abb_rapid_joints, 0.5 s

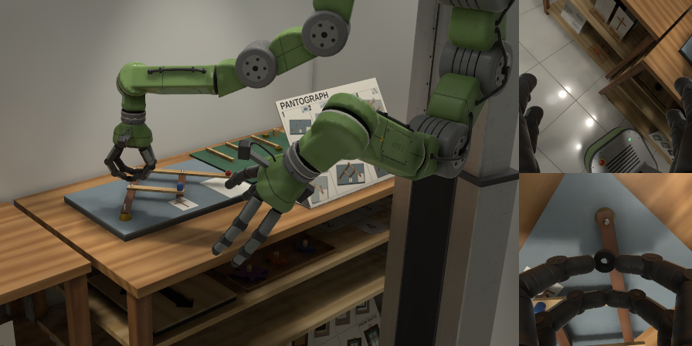R joints 38 9 40 37 31 -98 27, 474 -498 112, 7 -2 -100, 81 -58 7, 15, tips 18 -16 131, 18 15 130, -18 6 130, -18 -6 130. L joints 22 -16 49 84 85 -124 99, 522 192 311, 41 -55 -73, -52 -80 31, 126, tips 18 74 147, 18 -74 147, -18 -74 147, -18 74 147. Torso joints 839. Base. Camera 973 1114 809, -44 -82 -38, -89 46 2
T_ROB_R: MoveAbsJ [38.2,8.9,39.6,36.9,31.4,-97.9,26.8], vmax, fine, tool0;
T_ROB_R: g_MoveTo 15.0;
T_ROB_R: Set_thumb [18.5,-15.8,130.7];
T_ROB_R: Set_index [18.4,15.2,130.2];
T_ROB_R: Set_middle [-18.4,6.4,129.8];
T_ROB_R: Set_ring [-18.4,-5.7,130.1];
T_ROB_L: MoveAbsJ [21.5,-16.3,48.6,84.2,85.1,-123.6,98.9], vmax, fine, tool0;
T_ROB_L: g_MoveTo 126.1;
T_ROB_L: Set_thumb [18.4,74.0,146.6];
T_ROB_L: Set_index [18.4,-74.1,146.5];
T_ROB_L: Set_middle [-18.4,-74.1,146.5];
T_ROB_L: Set_ring [-18.4,74.1,146.5];
Set_torso [839.3];
Set_base [0.0,0.0,0.0];

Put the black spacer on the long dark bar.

T_ROB_R: MoveAbsJ [34.7,20.2,28.6,27.8,26.8,-91.6,29.6], vmax, fine, tool0;
T_ROB_R: g_MoveTo 0.6;
T_ROB_R: Set_thumb [18.5,-12.7,128.4];
T_ROB_R: Set_index [18.4,10.6,128.2];
T_ROB_R: Set_middle [-18.4,2.0,127.6];
T_ROB_R: Set_ring [-18.4,-1.3,128.1];
T_ROB_L: MoveAbsJ [21.6,-16.4,48.7,84.3,85.2,-123.7,98.9], vmax, fine, tool0;
Set_base [-0.1,0.0,0.0];
